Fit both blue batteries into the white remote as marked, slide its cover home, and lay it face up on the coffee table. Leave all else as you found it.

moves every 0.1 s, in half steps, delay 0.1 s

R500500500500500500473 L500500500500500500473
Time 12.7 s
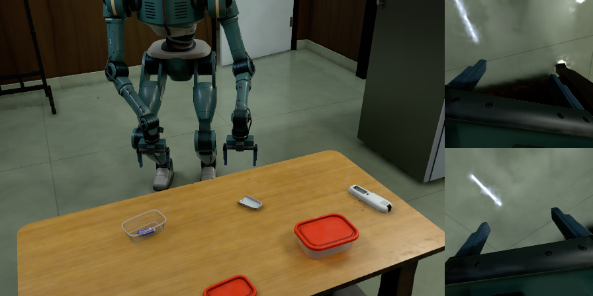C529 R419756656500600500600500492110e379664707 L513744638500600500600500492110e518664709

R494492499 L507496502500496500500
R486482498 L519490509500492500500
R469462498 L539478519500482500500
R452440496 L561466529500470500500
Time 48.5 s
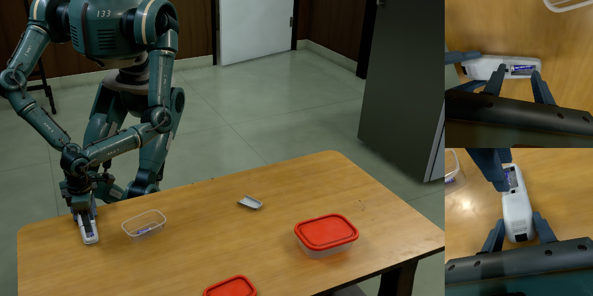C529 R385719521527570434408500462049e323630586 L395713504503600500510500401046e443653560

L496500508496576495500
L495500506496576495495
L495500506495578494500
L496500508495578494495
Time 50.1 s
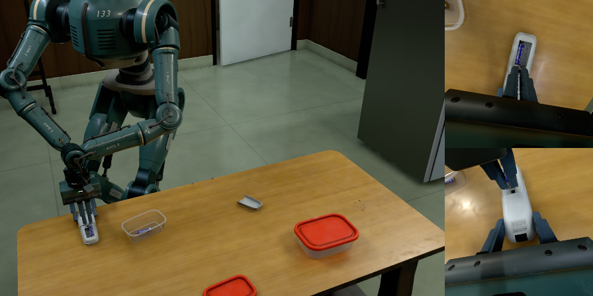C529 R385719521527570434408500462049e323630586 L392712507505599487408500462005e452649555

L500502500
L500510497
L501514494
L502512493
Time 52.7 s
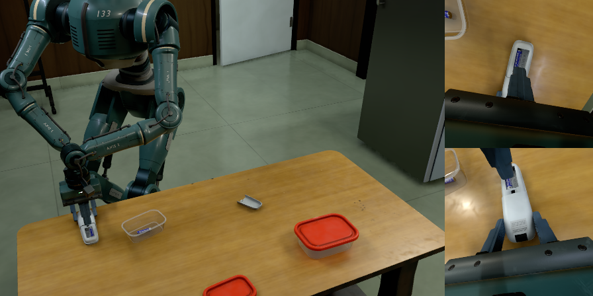C529 R385719521527570434408500462049e323630586 L393710504505599487408500460000e452648554

L551478502504446502500e531510515
L572492504505424504500
L580496504506414505500
L580496504506414505500
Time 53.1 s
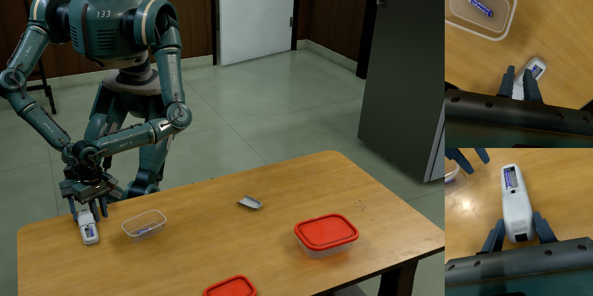C529 R385719521527570434408500462049e323630585 L406707504507600493436499423017e459649556

L580496504504414505500
L578496502502412506500
L578496502500412507500
L573496501499418506500
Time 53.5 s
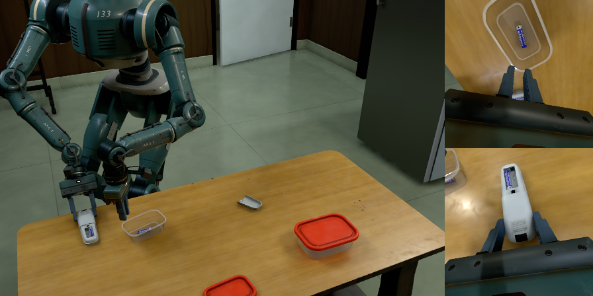C529 R385719521527570434408500462049e323630585 L424705505503600499498499400017e468652563

L557498500501436504500
L539500499500458503500
L520500500500478500500
L504498499500494500500
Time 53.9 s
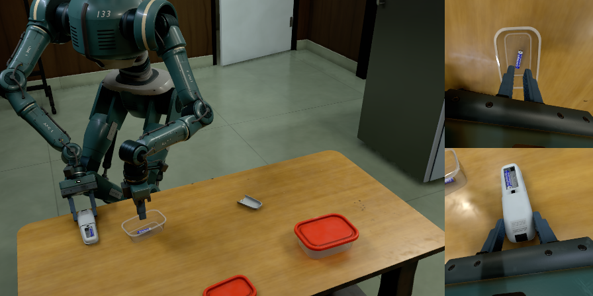C529 R385719521527570434408500462049e323630585 L435705505500600500540500408017e475653569

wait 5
L498502501
hold
hold
hold
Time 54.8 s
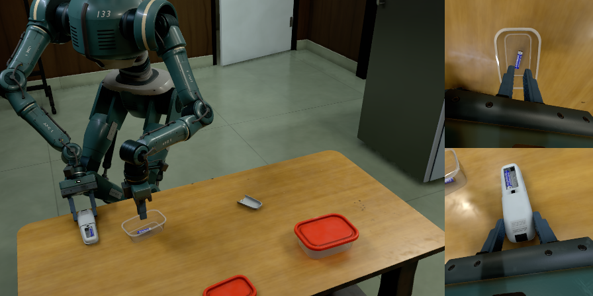C529 R385719521527570434408500462049e323630585 L435705505500600500540500408017e475653569

L503504500
L504508502
L507514502500498500500
L508520504
L508526504
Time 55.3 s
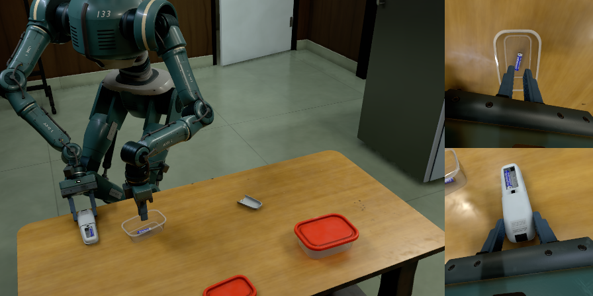C529 R385719521527570434408500462049e323630585 L436707505500600500541500409017e475653570

L508528504
L505530504
L504532502
L503530500
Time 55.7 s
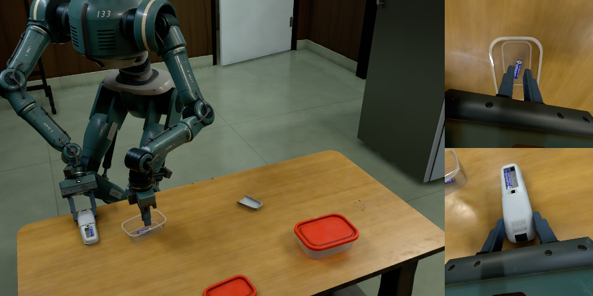C529 R385719521527570434408500462049e323630585 L438713506500600500541500409017e475654571

L501528502
L500524500
L500518500
L499510498
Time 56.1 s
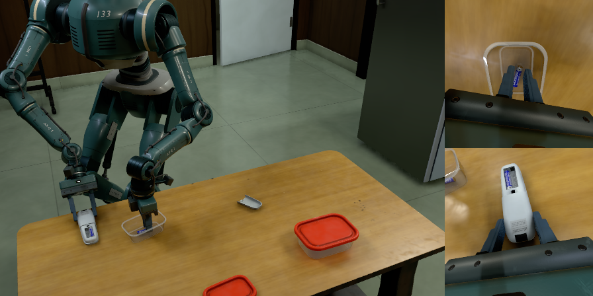C529 R385719521527570434408500462049e323630585 L438719506500600500541500409017e474655572

hold
hold
L500500500500500500495
hold
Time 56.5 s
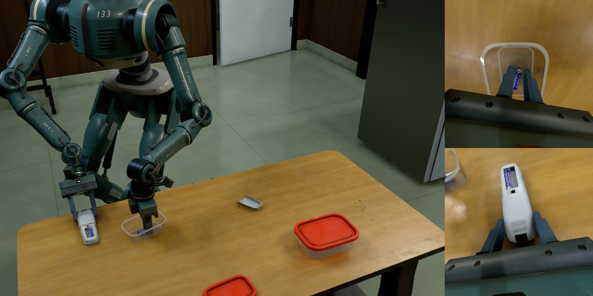C529 R385719521527570434408500462049e323630585 L438721506500600500541500409017e474655572

L500500500500500500495
L500498500500500500496
hold
L500500500
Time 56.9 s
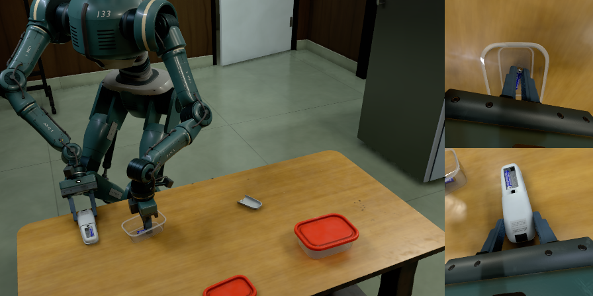C529 R385719521527570434408500462049e323630585 L438721506500600500541500409010e474655572

L500500500500500500497
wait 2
L500492500
L500480500
L501460502e504498502
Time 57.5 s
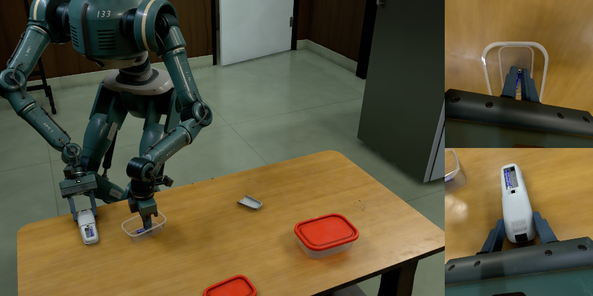C529 R385719521527570434408500462049e323630585 L438719506500600500541500409009e474655572

L500446500
L494440499500508500500
L486442498502522499500
L467458499502544499500
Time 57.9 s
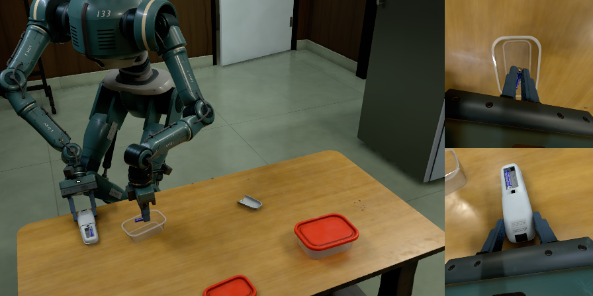C529 R385719521527570434408500462049e323630586 L437707506500600500537500407009e476654571

L449474498501564502500
L430486497501570502500
L413490497500572500500
L403496497500570500500
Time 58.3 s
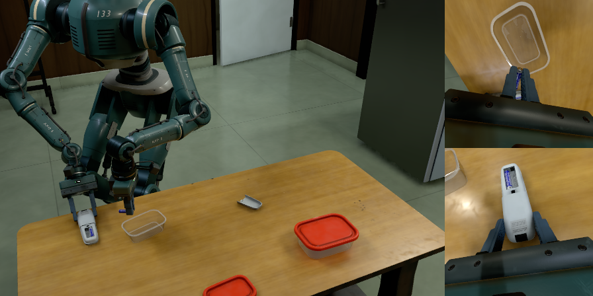C529 R385719521527570434408500462049e323630586 L424702506500600500490500400009e473651565

L396498494501568502500
L399504495501568502500
L403512497500570503500
L418524496500572503500
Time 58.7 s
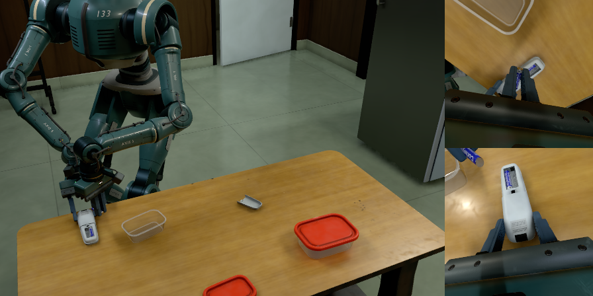C529 R385719521527570434408500462049e323630586 L402702505500600501440501420009e459649556

L435534496498570501500
L456532498498556501500
L473522497500538500500
L487510499500520500500
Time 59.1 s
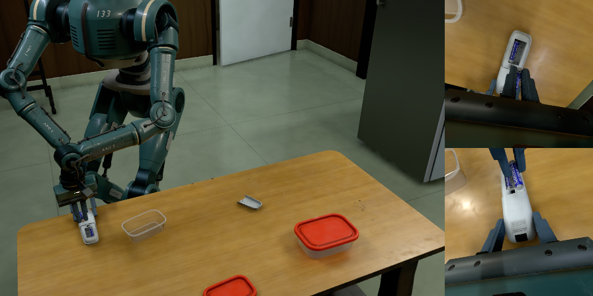C529 R385719521527570434408500462049e323630586 L389709504501600500411501455009e447646552

L496504501
hold
hold
hold
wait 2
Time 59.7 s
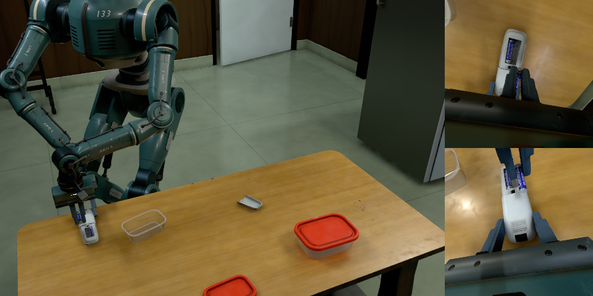C529 R385719521527570434408500462049e323630586 L388710504501600500408501460009e445646552

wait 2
L505500496498500501500
L508504491494500499500
L514508482490500497500
L519510476488502494500
L523512473485502493500
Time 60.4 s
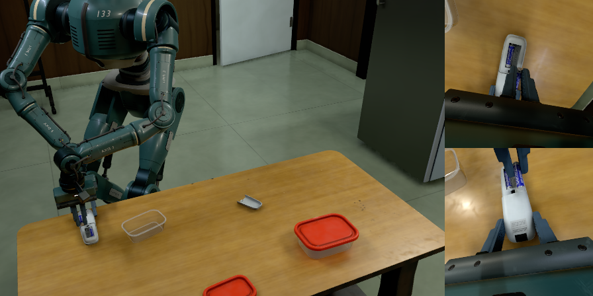C529 R385719521527570434408500462049e323630586 L390710502501600496408500460009e447646552

L521514472485500496500
L517514480489500496500
L512514489492500496500
L504514495
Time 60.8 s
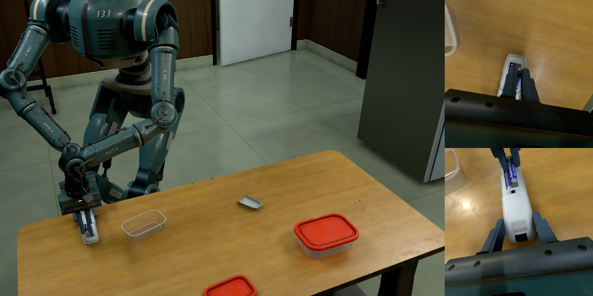C529 R385719521527570434408500462049e323630586 L394713497505599487408500461009e448646552

L501516502500500500507
hold
L498502501
hold
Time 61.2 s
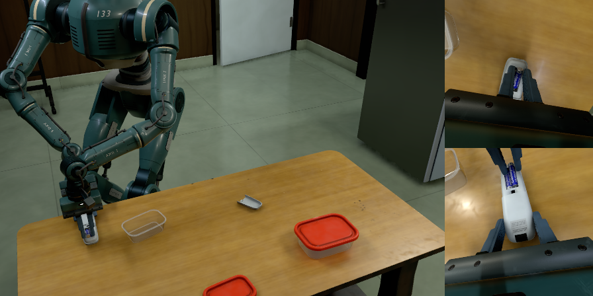C529 R385719521527570434408500462049e323630586 L395716496506599485408500461016e448647552

L500498500
L500488500
L502478499504500502495
L502480496511500504500
L505490496519500509496
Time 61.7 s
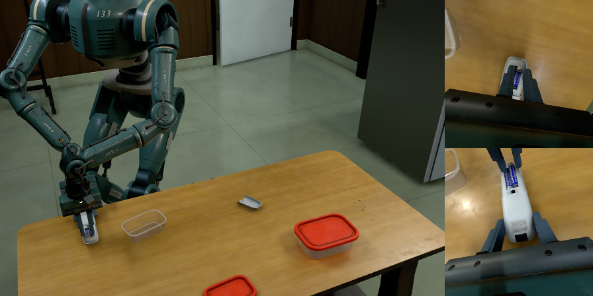C529 R385719521527570434408500462049e323630586 L395714496505599486408499461013e448646552

L505496496523500511497
L506498495524500509497
L503498498523500511500
L503500498519500509500
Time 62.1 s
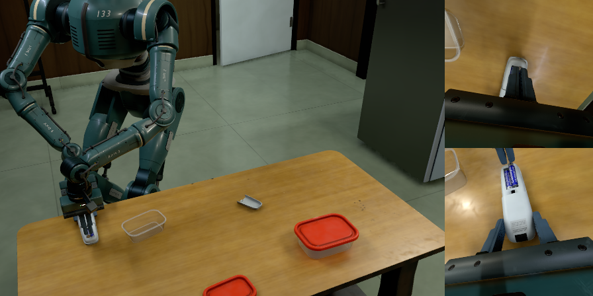C529 R385719521527570434408500462049e323630586 L396712495499600502408500461000e446643549

L503500498512500506500
L502498499507500502500
L502498499503500500500
hold
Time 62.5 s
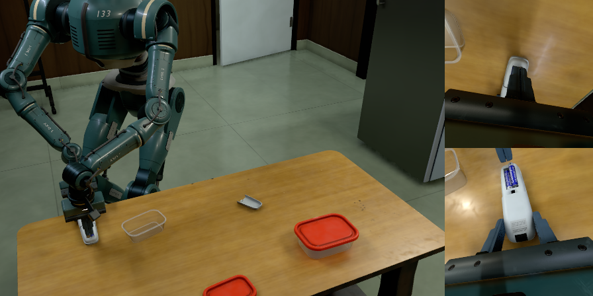C529 R385719521527570434408500462049e323630586 L396712495494599512408499461000e444641547

hold
L500508503
L501516504
L499516506
